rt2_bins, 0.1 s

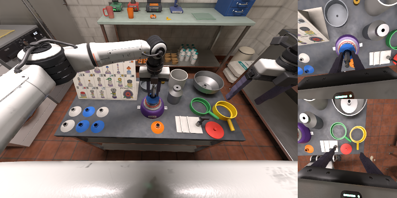R 386 -400 249, 0 0 -100, -21 -98 0, 104. L 490 -25 154, 1 0 -100, -3 -100 0, 35. Base. Camera 143 0 588, 58 0 -81, 0 -100 0

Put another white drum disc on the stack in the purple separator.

0 128 128 128 128 128 128 47 128 128 143 128 128 128 184 128 128 128
